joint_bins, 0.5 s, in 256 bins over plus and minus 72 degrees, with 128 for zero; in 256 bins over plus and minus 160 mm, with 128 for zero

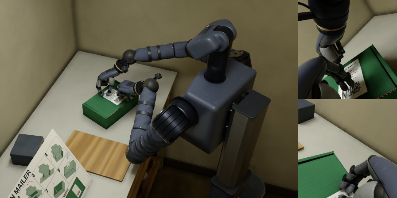R joints 66 24 -81 73 83 -40 8, 616 3 92, -14 28 -95, 78 62 7, 8, tips 15 35 124, 24 59 125, 6 58 125, -10 40 66, -21 39 60. L joints 26 1 -54 103 -23 -89 55, 520 -36 104, 28 3 -96, -96 -8 -28, 22, tips 15 -28 124, 24 -66 125, 7 -65 125, -10 -41 65, -21 -39 59. Torso joints 779. Base. Camera -499 1075 1486, 45 -58 -68, -76 -64 4

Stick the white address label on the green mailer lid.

130 134 129 138 126 125 133 78 128 122 128 128 133 128 127 136 127 128 128 128 128 128 128 126 160 142 162 161 138 106 90 128 133 128 128 123 128 128 123 128 128 128 128 128 128 128 129 128 128 128
